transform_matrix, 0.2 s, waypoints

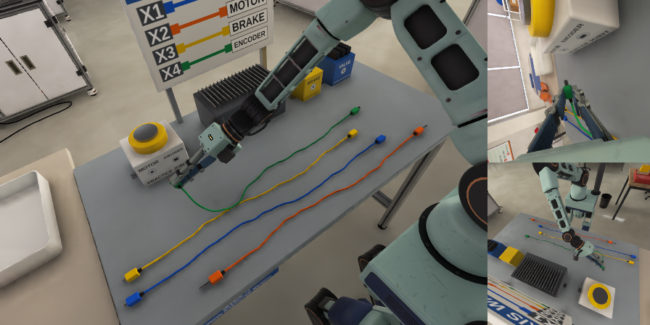R 548 337 84, 16 85 -51, 12 -53 -84, 17. Base. Camera 59 392 651, 58 -30 -76, -56 -83 -9
matrix: 0.980 0.119 0.158 0.548 -0.073 -0.525 0.848 0.337 0.184 -0.843 -0.506 0.084; gripper: 0.017
base: 0.000 0.000 0.000

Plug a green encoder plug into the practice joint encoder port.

matrix: 0.970 0.046 0.239 0.558 -0.211 -0.331 0.920 0.314 0.121 -0.942 -0.312 0.082; gripper: 0.000
